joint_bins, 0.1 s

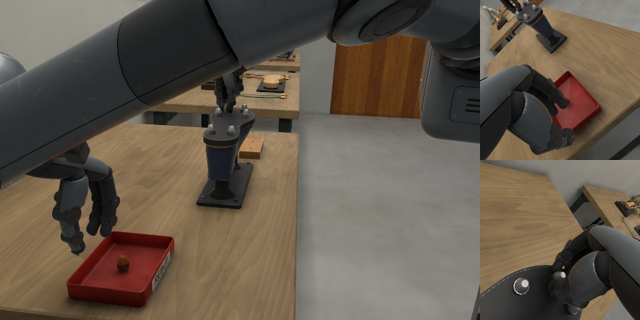R joints 109 59 -115 121 68 -76 130, 567 -154 174, -1 2 -100, 73 -69 -2, 10, tips 18 35 122, 25 63 123, 6 61 123, -14 42 57. L joints 73 89 -107 66 -24 75 64, 510 451 137, 0 0 -100, -9 100 0, 30, tips 17 -24 123, 26 -70 125, 6 -70 125, -13 -40 67. Torso joints 649. Base. Camera 164 837 416, 33 -88 -34, -93 -35 2

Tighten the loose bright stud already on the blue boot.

128 117 131 113 151 115 149 0 128 126 129 128 129 129 128 128 128 128 128 128 128 128 128 129 128 128 128 81 128 128 128 128 128 128 128 128 128 128 128 128 128 128 128 128
